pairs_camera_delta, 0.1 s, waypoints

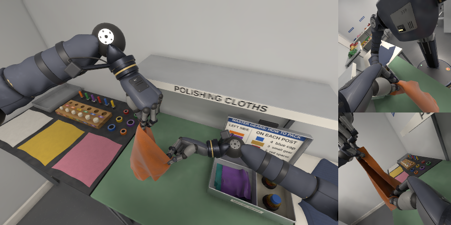R 2 163 511, -78 59 -20, -57 -56 60, 0, tips 14 41 125, 22 50 125, 6 50 126, -10 43 56, -22 42 51. L -69 32 415, 0 73 68, -76 -44 47, 0, tips 15 -43 126, 24 -49 125, 6 -48 126, -10 -43 56, -22 -41 51. Head 0 43. Camera 721, 0 -73 -68

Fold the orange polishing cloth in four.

R: position x=+7 y=-3 z=+3 rotation rx=+1.6 ry=+0.6 rz=-2.8 grip=+1 thumb thumb_x=+4 thumb_y=+32 thumb_z=-15 index index_x=-2 index_y=-16 index_z=-7 middle middle_x=-2 middle_y=-16 middle_z=-10 ring ring_x=+0 ring_y=+0 ring_z=+0 little little_x=+1 little_y=-1 little_z=+1 | L: position x=-5 y=+1 z=+3 rotation rx=+0.0 ry=-7.1 rz=-6.5 grip=+1 thumb thumb_x=+3 thumb_y=-34 thumb_z=-16 index index_x=-5 index_y=+14 index_z=-7 middle middle_x=-2 middle_y=+15 middle_z=-9 ring ring_x=-1 ring_y=+0 ring_z=+0 little little_x=+1 little_y=+1 little_z=+1 | head pan=-0.2 tilt=-0.1
